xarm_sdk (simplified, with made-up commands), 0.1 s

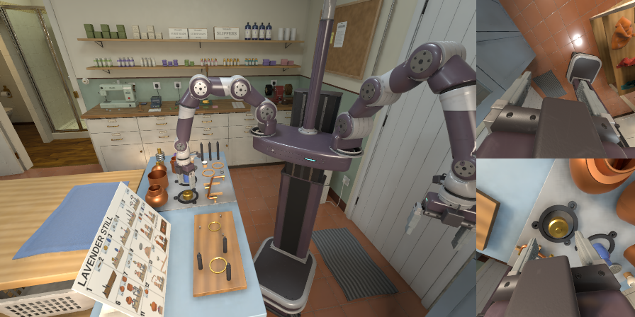R 316 -481 943, 0 1 -100, -8 -100 -1, 74. L 332 456 1116, 0 0 -100, 0 -100 0, 94. Base. Camera 966 200 1585, -76 -44 -48, -50 86 1
right.set_servo_cartesian([315.7, -480.6, 943.1, -179.5, -0.1, -4.6])
right.set_gripper_position(674)
left.set_servo_cartesian([331.5, 456.0, 1116.1, 179.9, 0.1, 0.0])
left.set_gripper_position(850)
base.move(0.0, 0.0, 0.0)

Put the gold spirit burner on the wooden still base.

right.set_servo_cartesian([310.8, -489.0, 940.1, -179.9, 0.1, -4.7])
left.set_servo_cartesian([331.7, 456.2, 1116.0, 179.9, 0.1, 0.0])
base.move(0.2, 0.1, 0.0)
